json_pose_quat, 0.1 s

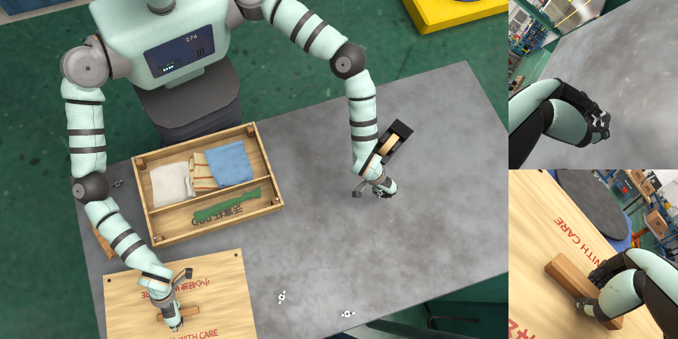R 660 -329 915, 0 0 -100, 96 -29 0, 16, tips 13 26 104, 18 54 105, 4 55 105. L 629 387 905, 0 0 -100, -68 -74 0, 10, tips 12 -29 105, 18 -52 106, 3 -50 105. Base. Camera 709 -121 2091, -27 15 -95, 47 89 1
{"right": {"position": [0.660, -0.329, 0.915], "rotation": [0.000, 0.804, 0.595, -0.001], "gripper": 0.016, "thumb": [0.013, 0.026, 0.104], "index": [0.018, 0.054, 0.105], "middle": [0.004, 0.055, 0.105]}, "left": {"position": [0.629, 0.387, 0.905], "rotation": [0.000, 0.932, -0.363, -0.001], "gripper": 0.010, "thumb": [0.012, -0.029, 0.105], "index": [0.018, -0.052, 0.106], "middle": [0.003, -0.050, 0.105]}, "base": [0.000, 0.000, 0.000]}

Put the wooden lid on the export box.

{"right": {"position": [0.657, -0.326, 0.937], "rotation": [0.001, 0.804, 0.595, -0.001], "gripper": 0.001, "thumb": [0.017, 0.056, 0.089], "index": [0.017, 0.032, 0.095], "middle": [0.004, 0.043, 0.100]}, "left": {"position": [0.624, 0.386, 0.927], "rotation": [0.000, 0.931, -0.364, -0.001], "gripper": 0.000, "thumb": [0.013, -0.047, 0.098], "index": [0.017, -0.040, 0.102], "middle": [0.004, -0.045, 0.102]}}
